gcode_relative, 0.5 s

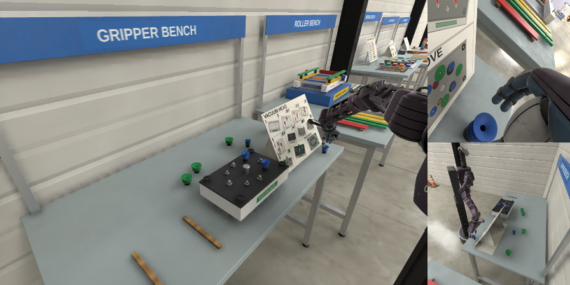R -85 -722 58, 0 0 -100, -79 -61 0, 46, tips 13 10 104, 20 69 106, 5 69 105, -9 34 55, -18 33 50. Base. Camera 556 276 635, -5 -88 -47, -100 7 -3

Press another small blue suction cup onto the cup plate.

G91 G1 X0.5 Y1.7 Z-24.8 A0.0 B0.0 C0.0 S31.4
M100 (thumb) 0.1 5.0 0.0
M100 (index) 0.0 -8.0 0.0
M100 (middle) -0.1 -7.6 0.0
